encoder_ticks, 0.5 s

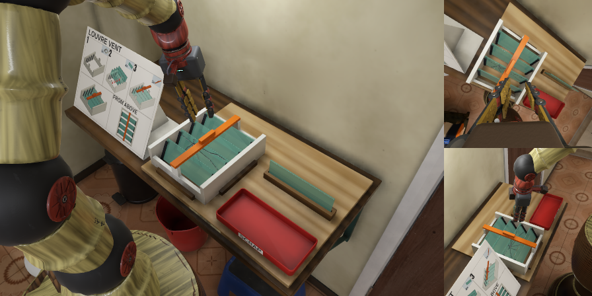R joints -42 -12 36 102 -15 50 8, 413 274 247, 19 -10 -98, 68 -71 20, 36. Torso joints 255. Camera 47 -355 851, 39 58 -72, 81 -59 -3
1566,1913,2462,3206,1875,2621,2134,36,255

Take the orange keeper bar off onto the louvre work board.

1568,1872,2498,3236,1888,2517,2360,36,255
